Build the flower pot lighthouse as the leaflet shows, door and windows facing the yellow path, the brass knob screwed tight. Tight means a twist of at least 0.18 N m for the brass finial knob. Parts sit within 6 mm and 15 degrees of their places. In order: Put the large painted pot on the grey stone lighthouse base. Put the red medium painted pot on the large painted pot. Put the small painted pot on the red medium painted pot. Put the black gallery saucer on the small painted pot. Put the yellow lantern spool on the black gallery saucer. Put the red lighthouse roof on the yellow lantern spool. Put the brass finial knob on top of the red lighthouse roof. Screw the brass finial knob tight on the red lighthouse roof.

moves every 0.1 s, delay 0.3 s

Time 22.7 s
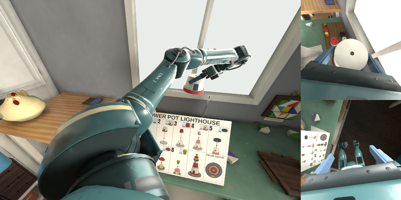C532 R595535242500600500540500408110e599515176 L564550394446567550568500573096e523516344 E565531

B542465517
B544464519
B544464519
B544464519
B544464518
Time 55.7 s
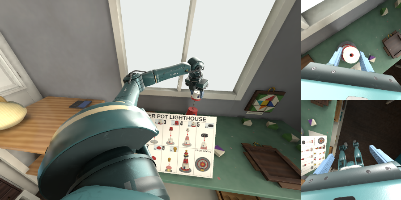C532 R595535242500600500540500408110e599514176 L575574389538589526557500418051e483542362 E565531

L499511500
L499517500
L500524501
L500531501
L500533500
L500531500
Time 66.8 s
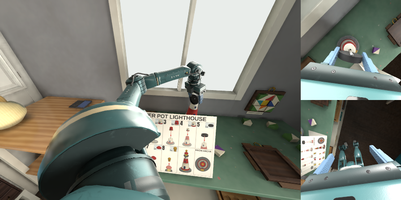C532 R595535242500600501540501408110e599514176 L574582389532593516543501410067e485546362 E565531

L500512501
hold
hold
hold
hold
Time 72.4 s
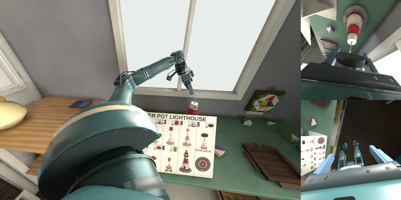C532 R595535242500600500540500408110e599514176 L564566389554584496507500600067e469544361 E565531

L515500499498501483500
L516502499498501484500
L515504500499500485500
L515504499500500486500
L516504498499500486500
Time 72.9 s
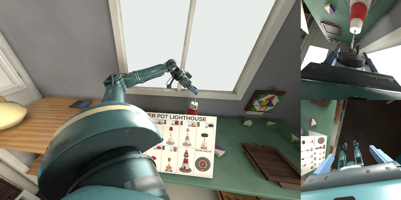C532 R595535242500600500540500408110e599514176 L570565388578563494508500600067e462544359 E565531

L515503498499500486500
L511503500499500489500
L507502500500500493500
L504501500500499497500
hold
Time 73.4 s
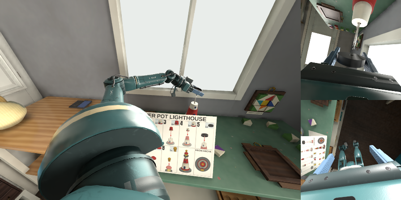C532 R595535242500600500540500408110e599514176 L578567388591540492508500600067e461546359 E565531

L500500500500500500500
hold
hold
L500501500
L501502500
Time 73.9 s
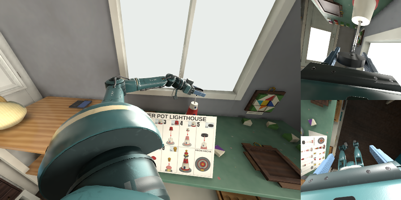C532 R595535242500600500540500408110e599514176 L580568388594534493507500600067e462547359 E565531

L501504500
L501505501
L501506501
L500508500
L500518500
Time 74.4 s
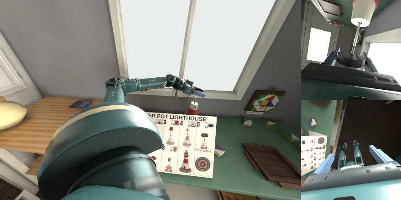C532 R595535242500600500540500408110e599514176 L581569388594534493507500600067e462547359 E565531

L500529500
L500534500
L500533500e503505500
L500524500e503503500
L500513500e502504500
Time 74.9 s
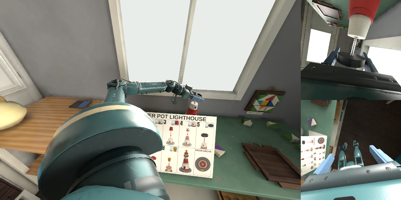C532 R595535242500600500540500408110e599514176 L581581388594534493507500600067e463550359 E565531

L499507500
L500502500
hold
hold
L500500500500500499519
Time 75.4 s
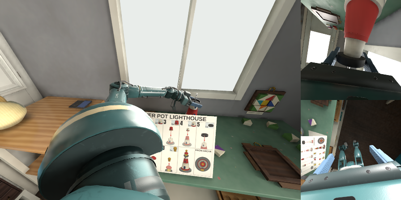C532 R595535242500600500540500408110e599514176 L581588388594534493507500600067e464552359 E565531

L499499500
L494494500
L488486501500500501500
L480475501
L473469501500501501500
L464473500500504503500
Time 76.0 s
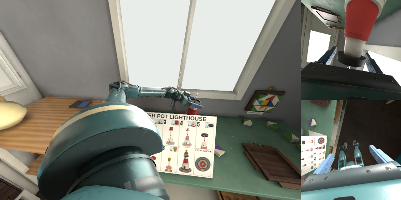C532 R595535242500600500540500408110e599514176 L579586388594534493507500600086e462550359 E565531

L457481498500508506495
L452491497501512509500
L450500497502515511494
L449504497503516512500
L448504497504516512496
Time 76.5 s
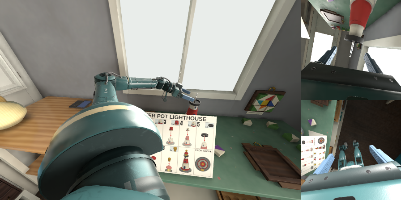C532 R595535242500600500540500408110e599514176 L561574388591540486515500599081e449537355 E565531

L447503497504516512500
L447503497505516512496
L447504497506516512500
L447504498506516511496
L447503498507516510500
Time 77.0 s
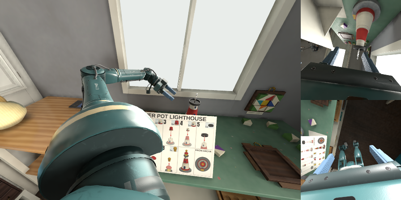C532 R595535242500600500540500408110e599514176 L533575387573560466542500591067e442530351 E565531

L447503499507516510497e491493492
L448505499508516510500
L450507500509515510497
L453511500509515510500
L455514500509516509500
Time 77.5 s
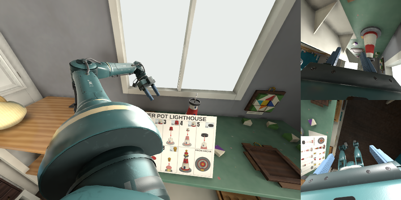C532 R595535242500600500540500408110e599514176 L504576386548577458566500575060e437525346 E565531

L458518501510516508500
L462521501510515507496
L466525501510515506500
L468529502511515506500
L471534502512515505500
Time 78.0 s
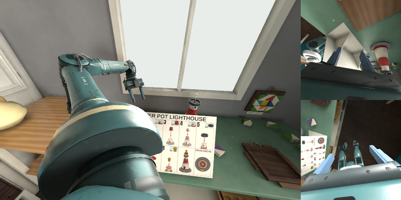C532 R595535242500600500540500408110e599514176 L479584387523590463585500553053e433519341 E565531

L475537503512515504500e492502493
L479540503512515504500
L481543503512515504500
L482546503513515503500
L484545503513514501500
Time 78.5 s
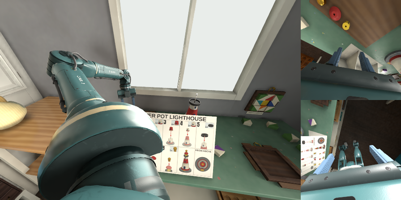C532 R595535242500600500540500408110e599514176 L464601388506597478596500527053e430519338 E565531

L488535502510511501500
L491524502507508501500
L496512501
L499504500501501500500
hold
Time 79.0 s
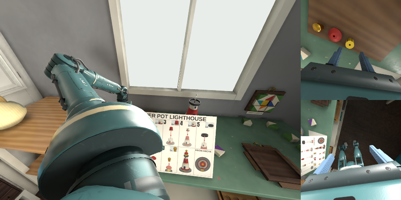C532 R595535242500600500540500408110e599514176 L456623389500600498600500502053e430521339 E565531

hold
L500508500
L500517500e502509505
L501523500e504513508
L501525500
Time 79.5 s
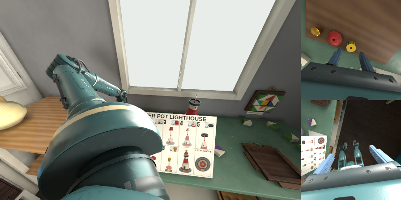C532 R595535242500600500540500408110e599514176 L455625389500600500600500500053e430522340 E565531

L500522500
L500516500
L500508500
hold
hold
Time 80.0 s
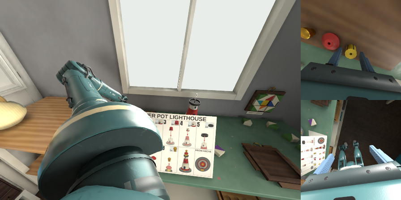C532 R595535242500600500540500408110e599514176 L455637389500600500600500500053e434528344 E565531

L499500500500500500495
hold
L500500500500500500495
L500500500500500500495
hold
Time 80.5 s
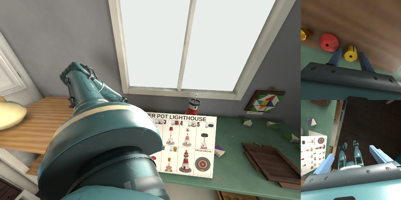C532 R595535242500600500540500408110e599514176 L455639389500600500600500500048e434528344 E565531

L500500500500500500495
hold
L500500500500500500495
hold
L500500500500500500495
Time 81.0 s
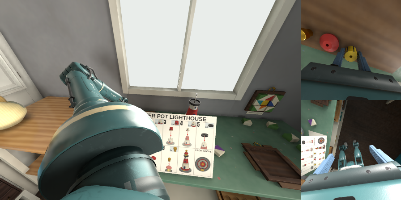C532 R595535242500600500540500408110e599514176 L455639389500600500600500500038e434528344 E565531

hold
L500500500500500500495
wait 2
L500493500
L502484500
L511472501500502500500
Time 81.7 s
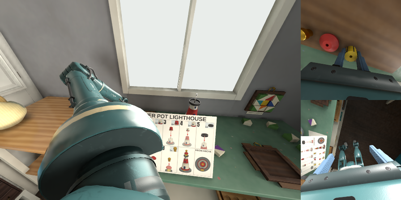C532 R595535242500600500540500408110e599514176 L455639389500600500600500500032e434528344 E565531

L523464503500505500500
L535464504500508500500
L543467506500510500500e502500502
L546469506500510500500
L547469507500510499500
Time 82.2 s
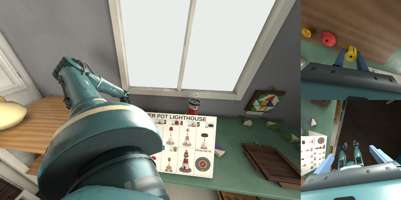C532 R595535242500600500540500408110e599514176 L464624390500600500600500493032e432522342 E565531

L547469506499510499500
L547470506499510500500
L547470506500510500500
L546470506500510500500
L546469506500511500500
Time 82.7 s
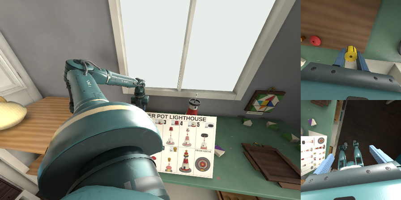C532 R595535242500600500540500408110e599514176 L490607393500600500597500474032e437527347 E565531

L546470507500510500500
L546470506500510499500
L547470505500510499500
L547470503500511500500
L548471500500511500500
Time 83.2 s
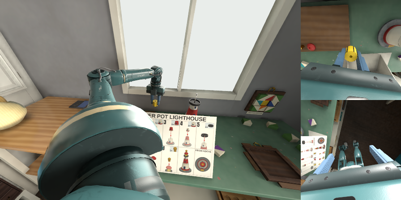C532 R595535242500600500540500408110e599514175 L515590397500600500590500456032e452540356 E565531

L549473496500511500500e554509508
L549474492501511500500e551496505
L550474488501511500500e547485502
L549476484500511500500e543480499
Re500500500 L549478481500511500500e540477496
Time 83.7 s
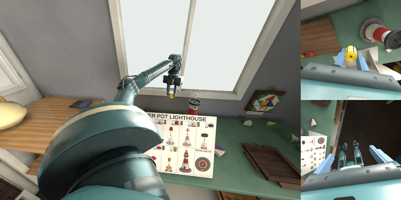C532 R595535242500600500540500408110e599514176 L541574395500600500579500438032e481548362 E565531

L546481479500510500500e536475493
L535485482501508499500e526480494
L523490487501505499500e516488495
L511496494500502500500e510494497
L504499498499501500500e504496499
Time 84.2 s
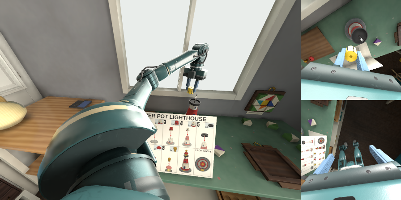C532 R595535242500600500540500408110e599514176 L565563385500600500566500425032e501536359 E565531

Le500499500
hold
L500500501
L503500503
L507501506
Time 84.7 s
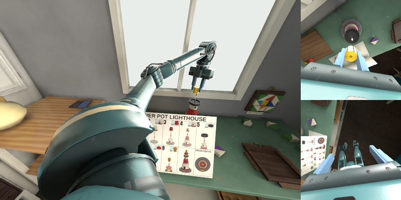C532 R595535242500600500540500408110e599514176 L568562384500600500564500423032e504534358 E565531

L512503511500500501500e516491493
L514505513499500501500
L509507509
L503510503
L500509501
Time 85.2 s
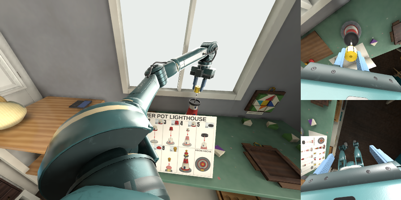C532 R595535242500600500540500408110e599514176 L572563387499600499564500423032e508532356 E565531

L500509500
L500517500
L500528500
L500535500
L500535500
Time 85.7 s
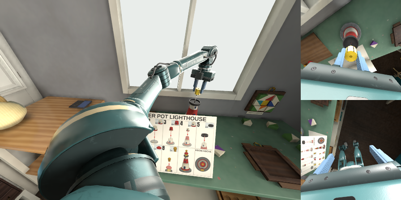C532 R595535242500600500540500408110e599514176 L573569389499600499564500423032e510534356 E565531

L500523500
L500510500
L500504500
L500503500500500500520
hold
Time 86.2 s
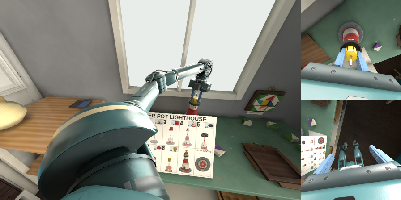C532 R595535242500600500540500408110e599514176 L574583389499600499564500423032e508540357 E565531

hold
hold
hold
hold
L498501503500499501495
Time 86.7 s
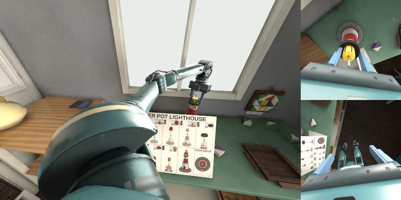C532 R595535242500600500540500408110e599514176 L574584388499600499564499423051e508541357 E565531

hold
hold
L500501500500500500495
hold
hold
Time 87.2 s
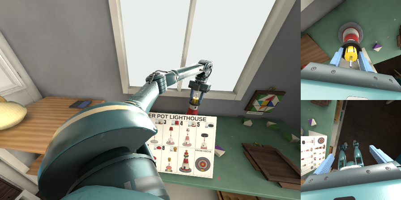C532 R595535242500600500540500408110e599514176 L574584389499600499564500424046e508541357 E565531

L500499499
L500497499
L500490500
L500481500500500500503
L501470500501500499508
L501461500
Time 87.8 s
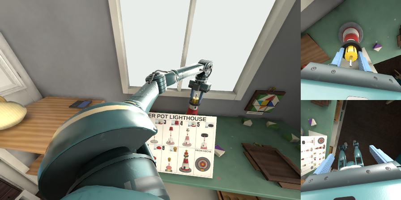C532 R595535242500600500540500408110e599514176 L573583389499600499564500424041e508540357 E565531

L489464500501501499505
L471479501
L454495502500501500500
L448507502500502500500
L447515501500502500504
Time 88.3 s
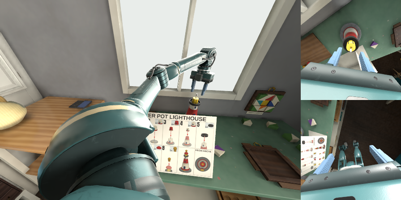C532 R595535242500600500540500408110e599514176 L570567389500600500564500423054e503534358 E565531

L447520500500502500500
L447522501500502500500
L448523501
L449525501499502501503
L451526501
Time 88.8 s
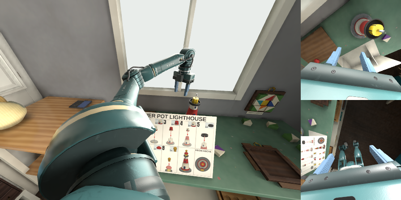C532 R595535242500600500540500408110e599514176 L542573390501600501561500421058e473540361 E565531

L450526501500502500500
L450526501500502500500
L451526501500502500500e460499480
L451527501500502500500e464500480
L451526501500502500503
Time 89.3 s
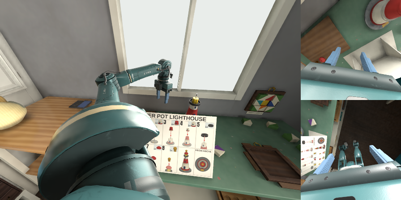C532 R595535242500600500540500408110e599514175 L518585390500600500559500419061e452541356 E565531

L451526501500502500500
L451527500500502500504
L451526501e477499479
L450526501500501500500e480501480
L451526501500502500500e483501482
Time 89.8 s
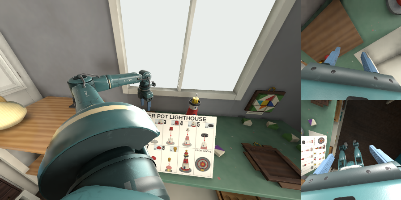C532 R595535242500600500540500408110e599514176 L488601391500600500555500417065e429539342 E565531

L450527501500502500503
L450527501500502500500
L450526501
L451526501500502500500e491507488
L458522501e493510491
